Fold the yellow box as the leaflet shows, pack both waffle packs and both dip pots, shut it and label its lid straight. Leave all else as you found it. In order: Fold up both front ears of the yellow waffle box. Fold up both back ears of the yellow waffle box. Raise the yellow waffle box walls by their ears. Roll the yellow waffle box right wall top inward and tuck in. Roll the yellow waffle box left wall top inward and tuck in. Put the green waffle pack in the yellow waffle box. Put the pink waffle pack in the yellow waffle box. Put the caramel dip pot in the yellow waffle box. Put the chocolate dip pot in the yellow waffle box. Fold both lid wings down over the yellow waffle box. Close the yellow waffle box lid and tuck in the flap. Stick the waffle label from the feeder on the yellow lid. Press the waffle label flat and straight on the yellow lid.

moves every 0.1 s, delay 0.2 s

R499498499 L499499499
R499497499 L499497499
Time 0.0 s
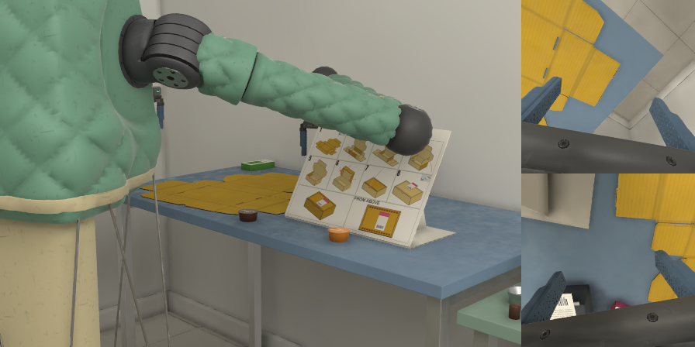C511 R543593788500600500408500540110e579557668 L404578838500600500408500540110e281535812

R499494499e498498506 L499493499e505497502
R500489499e498492506 L500488499e505492502
R500483499e498486506 L500483499e505486502
R499478499e498483506 L500479499e505483502
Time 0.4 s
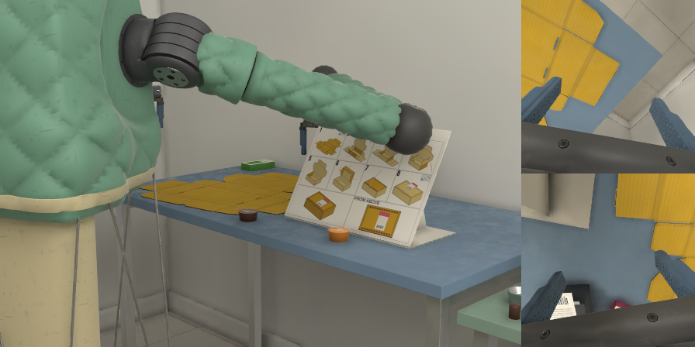C511 R543592788500600500408500540110e579556668 L404576838500600500408500540110e281534812

R499474499e498480506 L499474499e505480502
R499470499e498478507 L499471499e505478502
R499472499e498478507 L499472499e505478502
R499473499e498478507 L500473499e505478502
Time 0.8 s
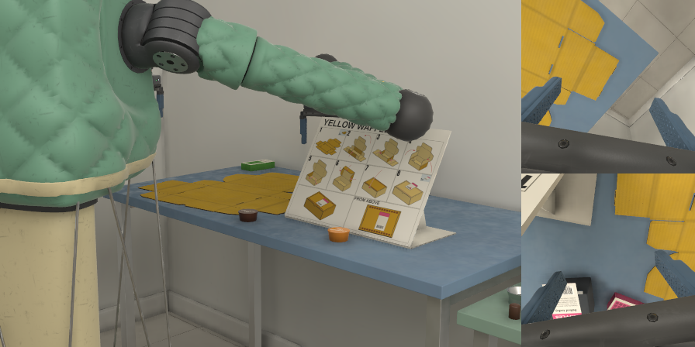C511 R543583788500600500408500540110e579548668 L404567838500600500408500540110e281526812

R500476499e498479506 L500476499e505479502
R500476499e498480506 L499476499e505479502
R499475499e498480507 L499476499e505479502
R499477499e498481507 L499477499e505480502
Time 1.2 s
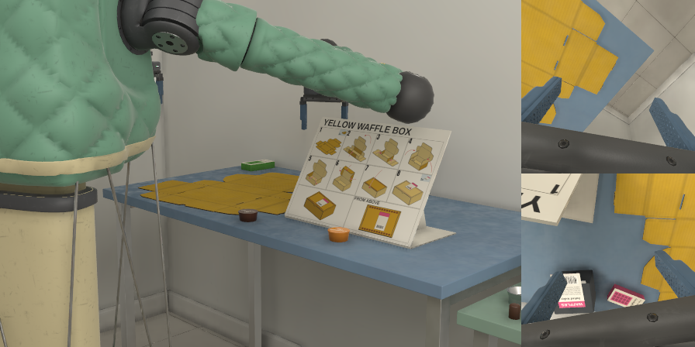C511 R543573788500600500408500540110e579538668 L404557838500600500408500540110e281516813

R499476500e498480507 L499476499e505480502
R499477499e498481506 L499477499e505481502
R499478499e498482506 L499478499e505482502
R500478499e498482506 L500478499e506482502
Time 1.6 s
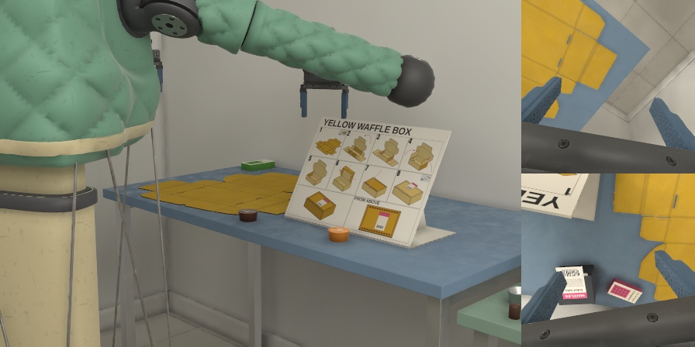C511 R543563789500600500408500540110e580529668 L404548838500600500408500540110e281507813

R500476499e498481507 L500477499e506480502
R499476499e498480507 L500477499e505480502
R499478499e498482507 L499478499e505482502
R499478499e498482507 L499477499e505482502
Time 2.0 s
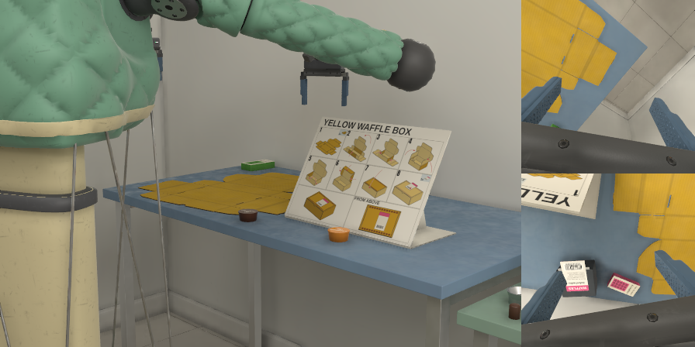C511 R543554788500600500408500540110e580520668 L404539838500600500408500540110e281498813

R499478499e498483507 L499478499e505482502
R499479499e497483507 L499479499e505482502
R499478499e497482507 L499479499e505481502
R499476499e498480507 L499477499e506480502
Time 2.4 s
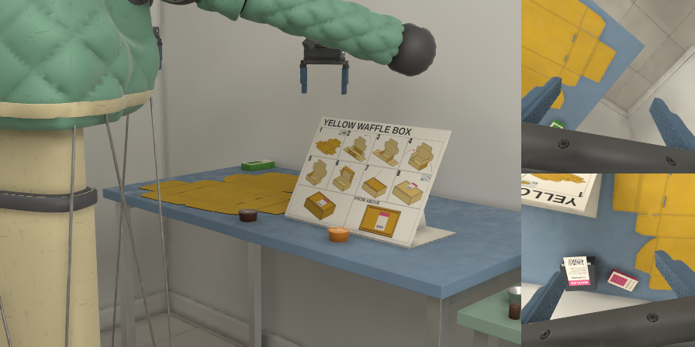C511 R543546788500600500408500540110e580512668 L404530838500600500408500540110e281490813

R499476499e498480507 L499476499e506480503
R500479499e498482507 L499479499e506481502
R500484499e497484506 L499484499e505483502
R499489499e497489506 L499489499e506489502
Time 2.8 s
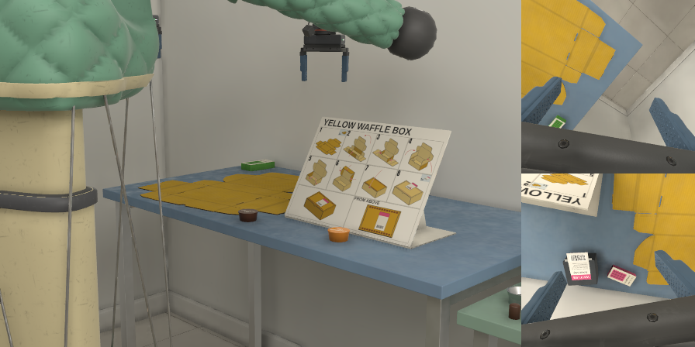C511 R543537788500600500408500540110e580503668 L404522838500600500408500540110e281481812

R499494499 L499494499
hold
hold
hold
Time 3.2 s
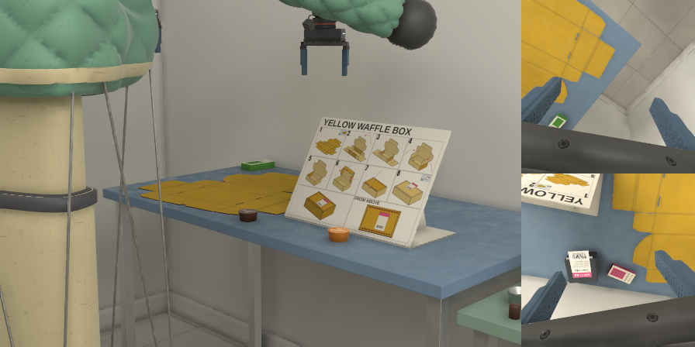C511 R543534788500600500408500540110e579497668 L404518838500600500408500540110e281475812

hold
hold
B500501494
B500503483
B501505470
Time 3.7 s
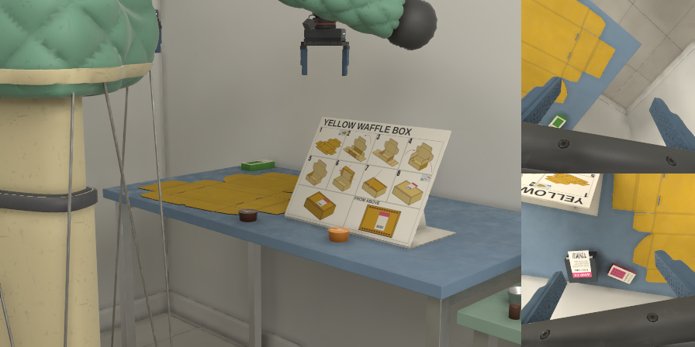C511 R543534789500600500408500540110e579497668 L404518838500600500408500540110e281475812

B501507459
B502508447
B502510435
B502511430
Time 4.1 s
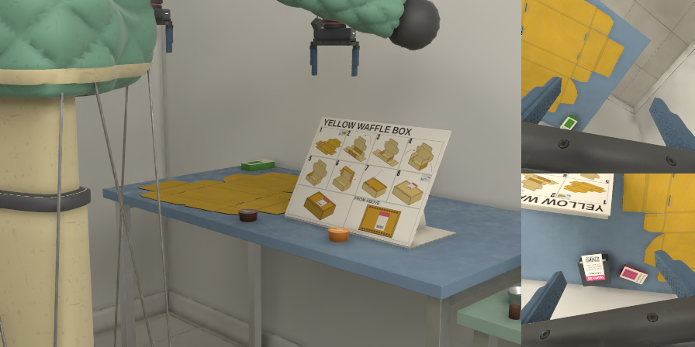C511 R551534778500600500412500547110e578497655 L416518838500600500412500547110e291475821

L500498498 B502512424
B503513420
B503513420
B502513421
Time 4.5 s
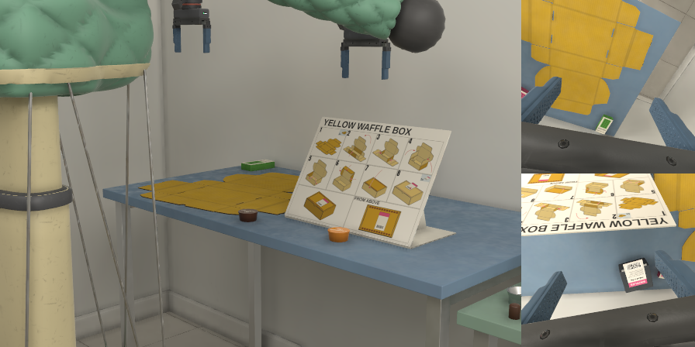C511 R569534746500600500423500564110e571497620 L449518832500600500423500564110e323475840

B502512423
B502511432
B502509441
B501508450
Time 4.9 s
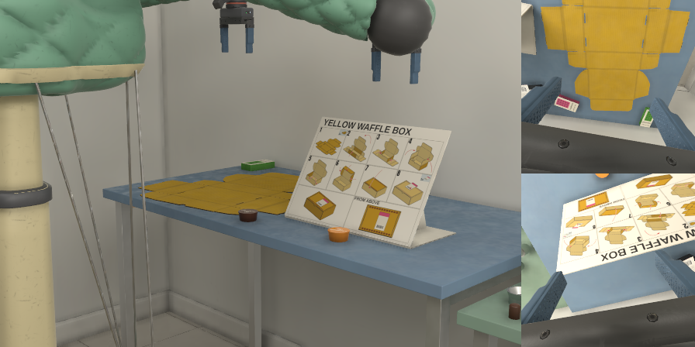C511 R581534707500600500439500579110e555497584 L483518818500600500439500579110e363475854

B501506461
B501504474
B500502487
hold
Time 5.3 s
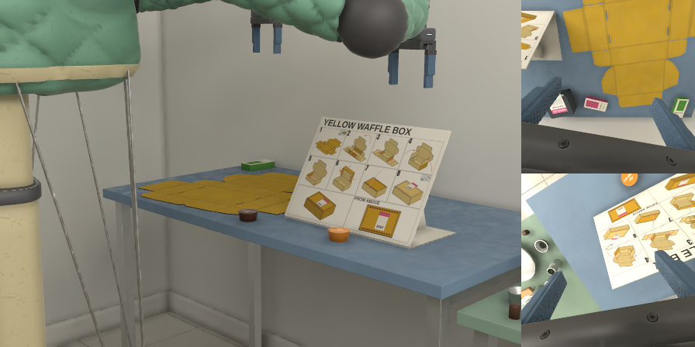C511 R584534681500600500451500587110e540497563 L503518804500600500451500587110e389475858

hold
hold
hold
hold
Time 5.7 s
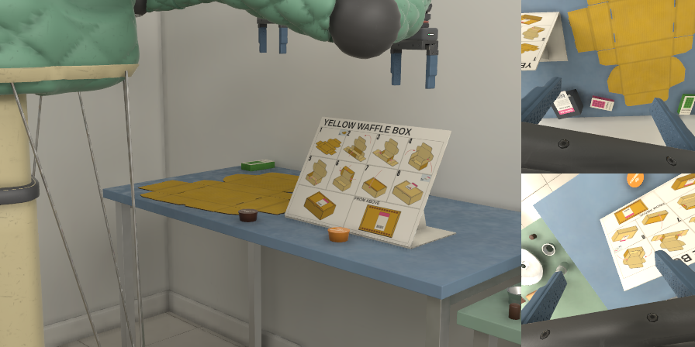C511 R584534677500600500453500588110e538497560 L506518802500600500453500588110e393475858

hold
R498499500
R496499503501500500500
R494499508503500501500
R492500512504501502500e504503510
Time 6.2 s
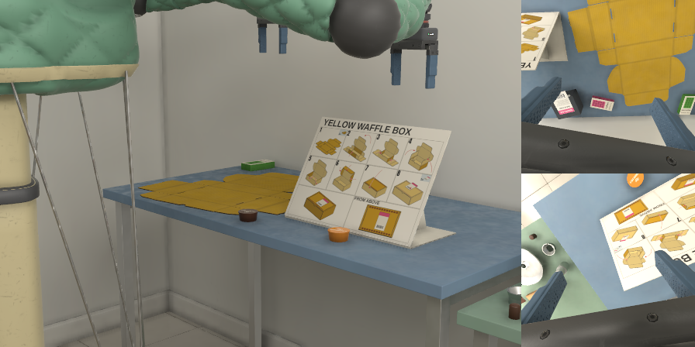C511 R584534677500600500453500588110e538497560 L506518802500600500453500588110e393475858

R489501517506501503500e504502510
R486501521507501503500e504504511
R483500526509501504500e505504513
R480500529510502505500e505505513
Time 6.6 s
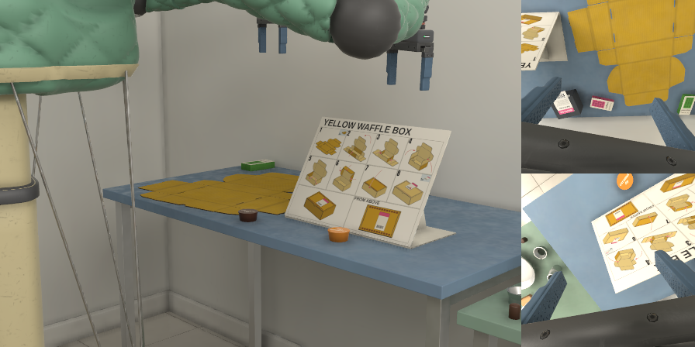C511 R581535681497600505454494589110e538498561 L506518802500600500453500588110e393475858

R478499532511502507500e505505514
R474498537513503508500e505506515
R471495540514504509500e505505516
R468494541514505511500e505506516
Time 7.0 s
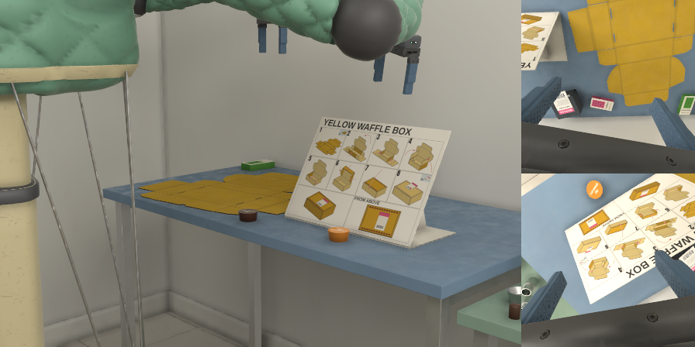C511 R574535693490598519457479588110e539499564 L506518802500600500453500588110e393475858

R464491544515505513500e505507518
R462489546516506515500e505507518
R460485546516507517500e505506518
R458482547516508519500e506505519
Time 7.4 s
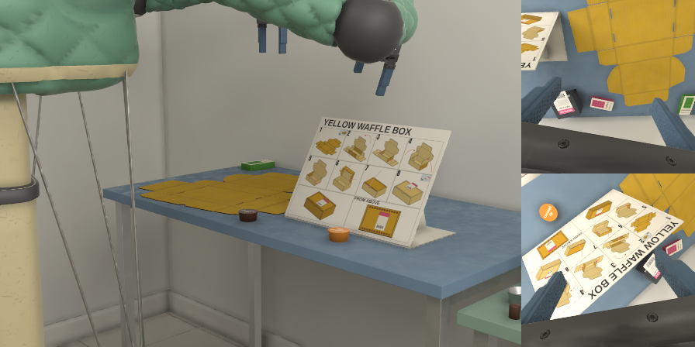C511 R561533711478590538468456584110e541500568 L506518802500600500453500588110e393475858

R458478546515509520500e506506520
R456474546515510523500e505507521
R457470544514510525500e505507522
R460468543513511527500e505507522
